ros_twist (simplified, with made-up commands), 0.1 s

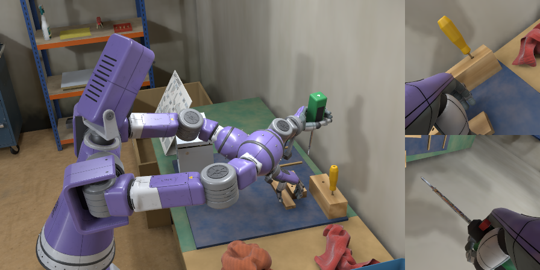R 767 -7 1282, 99 -10 -6, 10 99 -4, 0, tips 16 45 120, 23 53 121, 5 48 122, -11 45 115. L 691 111 898, 5 2 -100, -100 -2 -5, 54, tips 15 -12 124, 21 -81 125, 4 -81 125, -12 -81 122. Base. Camera 141 -1236 1999, 15 86 -49, 98 -20 -6

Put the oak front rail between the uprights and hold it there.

right_twist: {linear: {x: 0.000, y: 0.000, z: 0.000}, angular: {x: 0.00, y: 0.00, z: 0.00}}
right_gripper: {position: 0.000}
right_thumb: {thumb_x: 0.000, thumb_y: 0.000, thumb_z: 0.000}
right_index: {index_x: 0.000, index_y: 0.000, index_z: 0.000}
right_middle: {middle_x: 0.000, middle_y: 0.000, middle_z: 0.000}
right_ring: {ring_x: 0.000, ring_y: 0.000, ring_z: 0.000}
left_twist: {linear: {x: 0.000, y: 0.000, z: 0.000}, angular: {x: 0.00, y: 0.00, z: 0.00}}
left_gripper: {position: 0.054}
left_thumb: {thumb_x: 0.000, thumb_y: 0.000, thumb_z: 0.000}
left_index: {index_x: 0.000, index_y: 0.000, index_z: 0.000}
left_middle: {middle_x: 0.000, middle_y: 0.000, middle_z: 0.000}
left_ring: {ring_x: 0.000, ring_y: 0.000, ring_z: 0.000}
cmd_vel: {linear: {x: 0.000, y: 0.000}, angular: {z: 0.00}}
